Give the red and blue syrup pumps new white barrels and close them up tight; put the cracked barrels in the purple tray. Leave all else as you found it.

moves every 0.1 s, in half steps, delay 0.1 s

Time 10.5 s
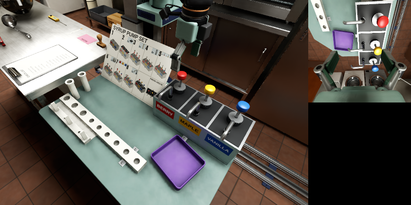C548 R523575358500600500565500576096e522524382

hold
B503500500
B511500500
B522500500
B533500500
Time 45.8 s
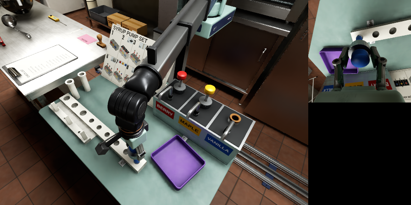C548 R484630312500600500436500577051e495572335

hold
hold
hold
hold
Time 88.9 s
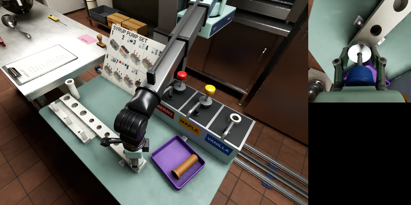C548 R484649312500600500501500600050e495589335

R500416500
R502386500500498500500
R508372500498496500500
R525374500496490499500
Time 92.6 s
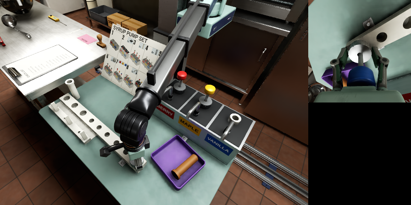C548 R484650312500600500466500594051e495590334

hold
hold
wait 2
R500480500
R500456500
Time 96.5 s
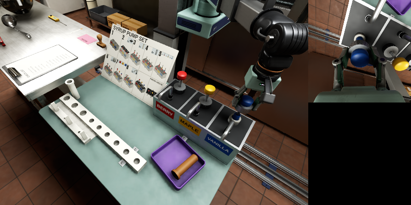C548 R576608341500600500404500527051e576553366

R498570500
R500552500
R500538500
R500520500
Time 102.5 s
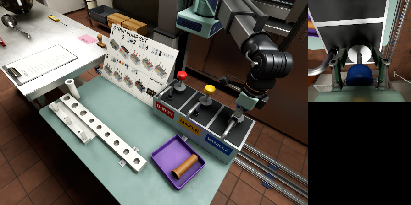C548 R576621341500600500538500593061e576564366

R500500500500346500500
R500500500500346500500
R500500500498346500500
R500500500498348500500
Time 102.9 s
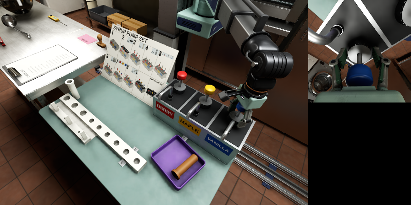C548 R576621341500600500452500588061e576564365

R500500500498352500500
R500500500500372502500
R500500500500398502500
R500500500500438500500
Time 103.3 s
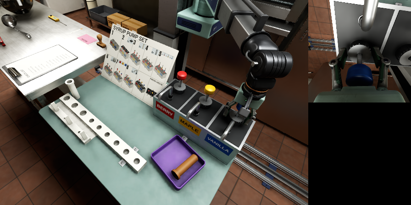C548 R576621341500600500406500534061e576564366

R500500500500474500479
R500500500500514500500
R500500500500550500500
R500500500500592500500
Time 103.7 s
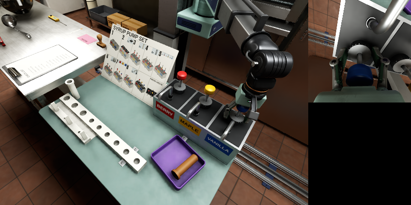C548 R576621341500600500407500538051e576564366

R500500500500624500500
R500500500500644500500
R500500500500650500500
R500500500500654500500
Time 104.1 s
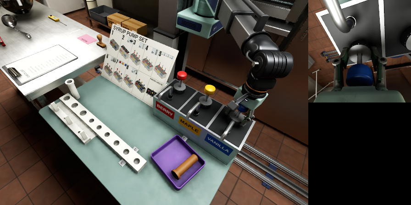C548 R576621341500600500459500591051e577564366

R500500500500654500500
R500500500500654500500
R500500500498654500500
R500500500498654500500
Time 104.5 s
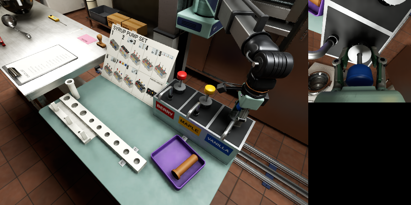C548 R576621341500600500545500589051e577564366

R500500500498654500500
R500500500498654500500
R500500500500654500500
R500500500500654500500
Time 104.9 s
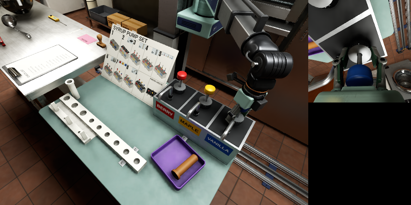C548 R576621341500600500600500510051e576564366

R500500500500654500500
R500500500500654500500
R500500500500654500500
R500500500500654500500
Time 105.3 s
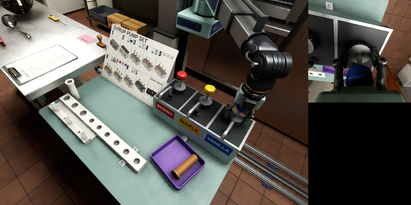C548 R576621341500600500578500437051e576564366

R500500500500654500500
R500500500500654500500
R500500500500654500500
R500500500500654500500
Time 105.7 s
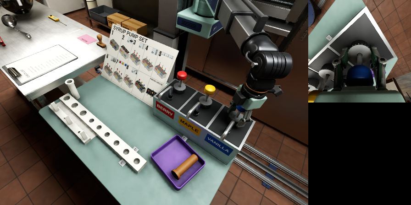C548 R576621341500600500500500400051e576564366

R500500500500654500500
R500500500500654500500
R500500500500648500500
R500500500500628500500
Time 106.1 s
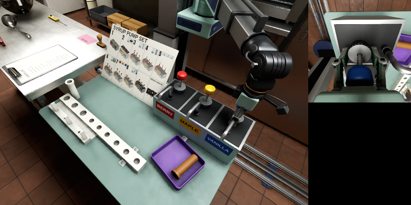C548 R576621341500600500422500437051e576564366

R500500500500600500500
R500500500500562500500
hold
R500500500500510500500
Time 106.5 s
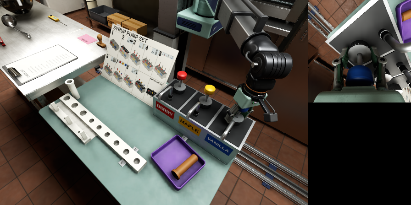C548 R576621341500600500403500477051e576564366

hold
hold
hold
R500500500500476500510
R500500500500446500500
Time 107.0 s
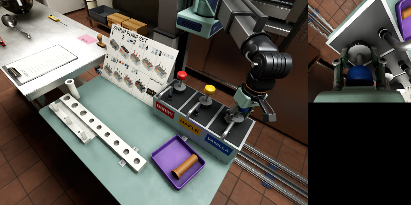C548 R576621341500600500403500476051e576564366

R500500500500406500500
R500500500500376500500
R500500500500358500500
R500500500500350500500
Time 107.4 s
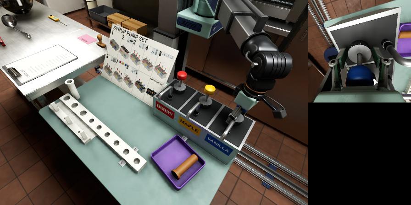C548 R576621341500600500436500423061e576564366

R500500500500348500500
R500500500500346500500
R500500500500346500500
R500500500500346500500
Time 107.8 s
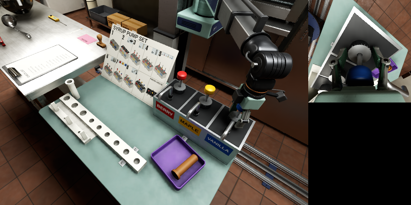C548 R576621341500600500519500402061e576564366

R500500500500346500500
R500500500500346500500
R500500500500346500500
R500500500500346500500
